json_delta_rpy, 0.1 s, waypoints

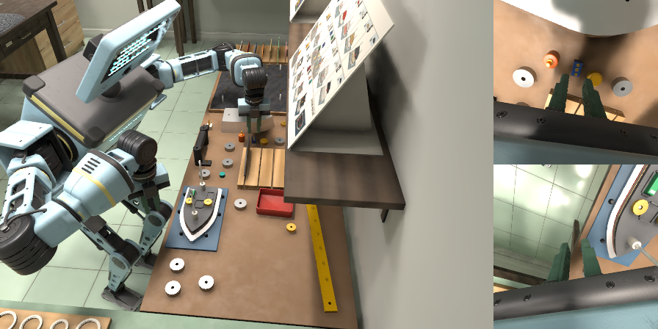R 405 -200 109, -1 0 -100, 61 79 0, 19. L 492 313 61, 0 0 -100, 89 46 0, 22. Base. Camera 934 -743 862, -31 70 -65, 92 40 -1

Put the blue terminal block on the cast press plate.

{"right": {"rotation": {"roll": 0.0, "pitch": 0.1, "yaw": -0.7}}, "left": {"position": {"x": 0.6, "y": 0.6, "z": -25.0}, "rotation": {"roll": 0.0, "pitch": 0.0, "yaw": -0.2}}, "base": {"forward": 0.3, "left": 0.1, "turn_left": 0.0}}
